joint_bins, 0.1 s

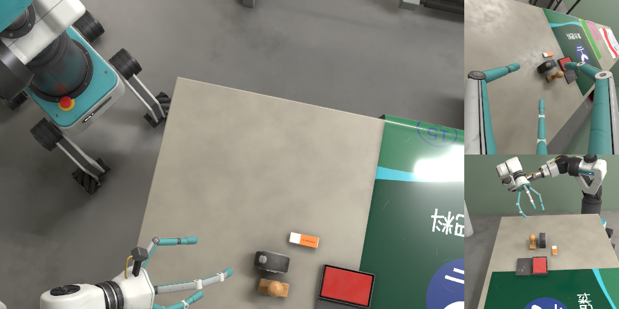R joints 90 45 -34 99 -88 81 -123, 713 -67 132, 35 68 -64, 94 -30 18, 110, tips 0 -60 199, 54 31 199, -54 31 199. Torso joints 67. Camera 729 -25 1292, -12 13 -98, 69 72 1

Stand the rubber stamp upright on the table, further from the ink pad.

131 122 125 116 127 129 113 128 128 130 128 126 127 128 130 127 128 128
